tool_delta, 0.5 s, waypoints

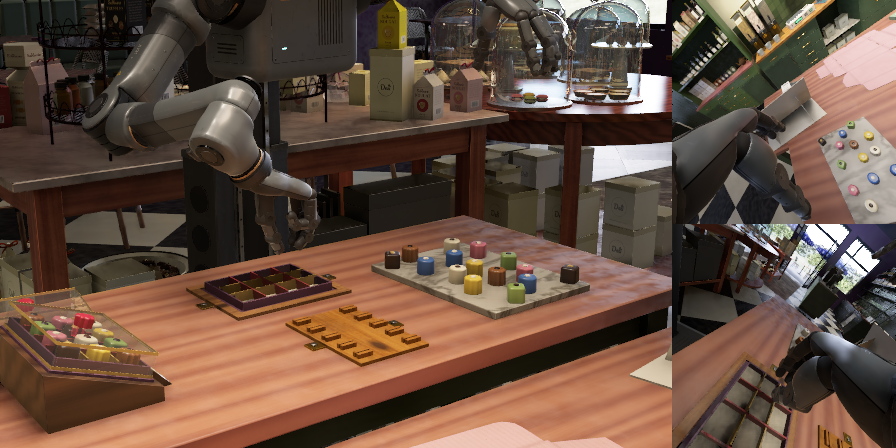R -79 431 1462, 6 99 9, 80 -10 59, 14, tips 16 31 124, 25 62 125, 6 61 124, -13 40 67. L 273 178 1581, 0 100 0, -72 0 70, 96, tips 17 13 122, 29 -106 123, 6 -107 125, -18 -107 121. Camera 506, 0 27 96, 100 1 0

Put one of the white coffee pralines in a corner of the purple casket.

R500500501500500500542t500462500i503538500m500483462r500500500 L500500500
